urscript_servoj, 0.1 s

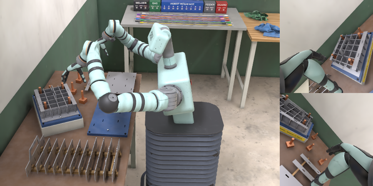R joints 69 67 -10 118 128 -145 107, 491 -268 246, 0 0 -100, 100 0 0, 81, tips 13 -10 103, 18 89 104, 3 90 105. L joints 103 59 -45 100 119 -129 105, 549 150 296, 0 0 -100, -100 0 0, 81, tips 13 10 103, 18 -89 104, 3 -90 105. Torso joints 179. Base. Camera 171 1573 1105, 3 -85 -52, -100 -4 0
servoj([1.2129, 1.1677, -0.1782, 2.0646, 2.2308, -2.5289, 1.8593]) # right
rq_move(0) # right
set_thumb([0.013, -0.010, 0.103]) # right
set_index([0.018, 0.089, 0.104]) # right
set_middle([0.003, 0.090, 0.105]) # right
servoj([1.7899, 1.0249, -0.7860, 1.7509, 2.0775, -2.2460, 1.8281]) # left
rq_move(0) # left
set_thumb([0.013, 0.010, 0.103]) # left
set_index([0.018, -0.089, 0.104]) # left
set_middle([0.003, -0.090, 0.105]) # left
set_torso([0.179])
set_base([0.000, 0.000, 0.0000])

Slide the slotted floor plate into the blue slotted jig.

servoj([1.2081, 1.1690, -0.1738, 2.0673, 2.2311, -2.5278, 1.8583]) # right
servoj([1.7911, 1.0246, -0.7879, 1.7537, 2.0787, -2.2466, 1.8318]) # left
set_base([-0.001, -0.001, -0.0001])
